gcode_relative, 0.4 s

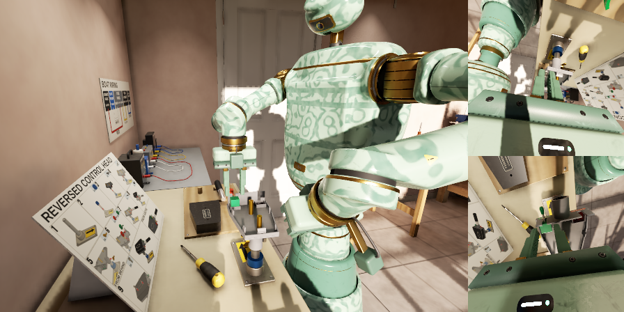R 412 59 187, 0 2 -100, -98 21 0, 31. L 372 287 192, -11 -63 -77, 98 -17 0, 8. Base. Camera 635 599 455, -37 -89 -28, -92 38 -1

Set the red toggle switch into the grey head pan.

T1 G91 G1 X-21.7 Y-59.9 Z34.6 A0.1 B-0.2 C-0.5 S30.8
T2 G91 G1 X0.0 Y-0.4 Z0.2 A0.0 B0.0 C0.0 S0.1
